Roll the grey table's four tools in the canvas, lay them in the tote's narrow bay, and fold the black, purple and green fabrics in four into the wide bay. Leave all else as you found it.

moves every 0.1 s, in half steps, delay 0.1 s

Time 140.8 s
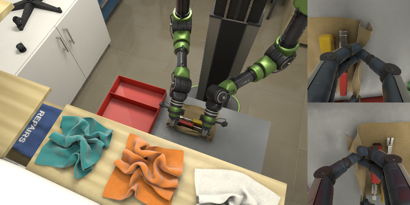C561 R507775376494599486535515592000t500493644i512505645m488505646e519711485 L546775362494599485464484408000t500506646i512497648m488495648e629713430

R513502534483500506500 L515504539485500506500
R511504532483500506500 L515506537483500506500
R510504528485500506500 L512506530487500506500
R509504522489500504500 L509504524489500504500
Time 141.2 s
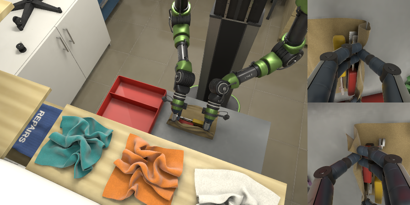C561 R509775381491597476535526590000t500493644i512505645m488505646e517709495 L548775368491597476465474410000t500506646i512497648m488495648e637712432

hold
hold
hold
hold
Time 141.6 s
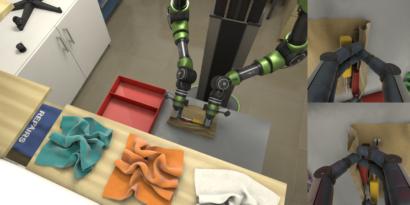C561 R511776384489595471534531589000t500493644i512505645m488505646e516707499 L549776371489595471466469411000t500506646i512497648m488495648e641712433

hold
hold
L502500502
R500500500
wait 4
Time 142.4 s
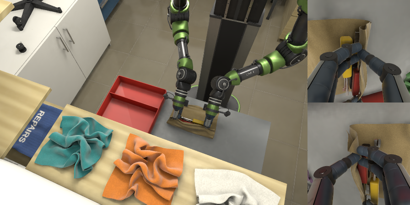C561 R510776383489595472534531589000t500493644i512505645m488505646e516707498 L549776371489595471466469411000t500506646i512497648m488495648e641712433

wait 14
R501500504498500500500 L503502505
R501500508 L505502509498500500500
R502500512496500501500 L508504515496500501500
R504502515 L509502520
R506502517496500501500 L509504522496500501500
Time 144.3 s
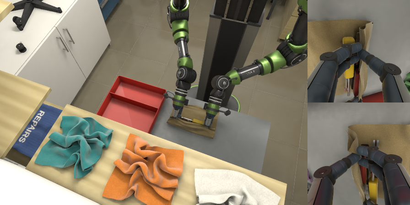C561 R511776385488595470534532588000t500493644i512505645m488505646e516707500 L550777373488595470466468412000t500506646i512497648m488495648e642711433

R504502517496500501500 L509502520496500501500
R503502519496500501500 L509504522496500501500
R504504517496500501500 L511504522496500501500
R506504517496500501500 L509504522496500501500
